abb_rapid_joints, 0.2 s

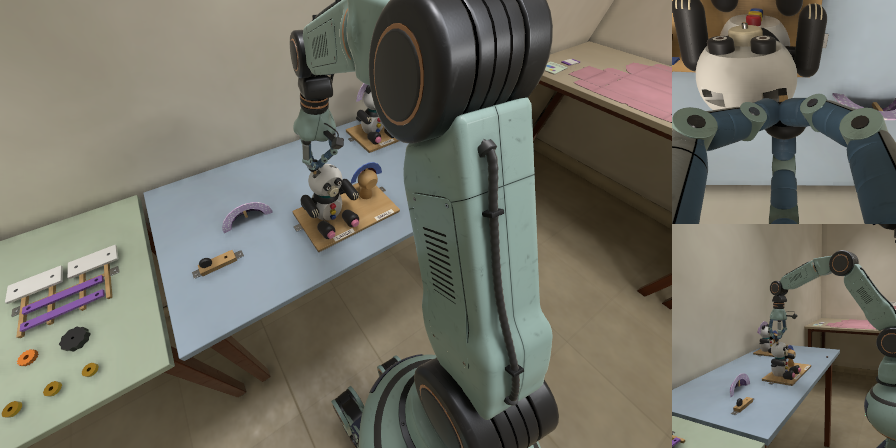R joints 8 21 83 4 66 -73, 528 -61 237, 4 4 -100, 44 90 5, 7, tips 0 -11 144, 7 0 143, -15 8 148. Torso joints 273. Base. Head -31 52. Camera 37 171 675, 53 -32 -79, -51 -86 0
MoveAbsJ [7.9,21.3,83.4,4.1,65.6,-73.5], vmax, fine, tool0;
g_MoveTo 7.3;
Set_thumb [0.0,-10.8,144.5];
Set_index [7.2,0.4,143.1];
Set_middle [-14.7,8.4,147.6];
Set_torso [272.7];
Set_base [0.0,0.0,0.0];
Set_head [-31.0,52.0];

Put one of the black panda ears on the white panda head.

MoveAbsJ [8.1,21.4,83.8,3.9,65.1,-73.6], vmax, fine, tool0;
g_MoveTo 0.0;
Set_thumb [0.0,-4.9,141.5];
Set_index [-1.7,2.3,139.9];
Set_middle [0.4,-3.5,138.5];
Set_base [0.1,0.0,0.0];
Set_head [-30.9,52.0];
